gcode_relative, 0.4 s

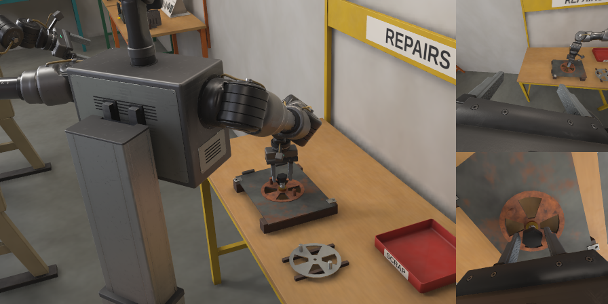R 571 -96 100, 0 0 -100, -58 81 0, 48. L 314 469 604, 77 -41 -49, -59 -75 -30, 110. Base. Camera -863 -826 1095, 73 49 -48, 51 -85 -9

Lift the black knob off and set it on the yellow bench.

T1 G91 G1 X0.2 Y0.0 Z0.2 A0.0 B0.1 C-13.2 S0.0
